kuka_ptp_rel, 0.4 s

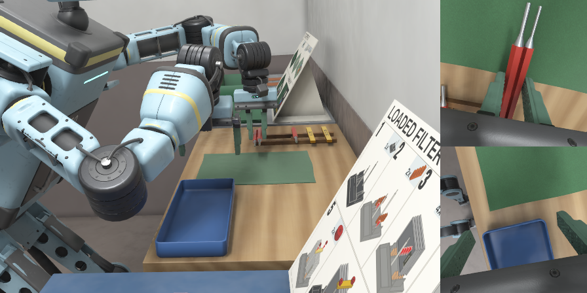R joints 91 35 -47 118 84 -103 -17, 449 -111 99, -1 35 -94, 100 0 -1, 110. L joints 132 33 -104 96 -83 80 -28, 542 159 56, 1 0 -100, -100 -2 -1, 24. Torso joints 333. Base. Camera 598 -1193 413, -11 96 -27, 99 10 -6

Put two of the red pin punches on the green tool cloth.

R: PTP_REL {A1 0.09, A2 -0.16, A3 -0.09, A4 -0.09, A5 -0.06, A6 -0.05, A7 0.07}
L: PTP_REL {A1 -2.92, A2 -10.83, A3 0.58, A4 -1.23, A5 -1.85, A6 -1.94, A7 9.92}
L: GRIP(0.0)
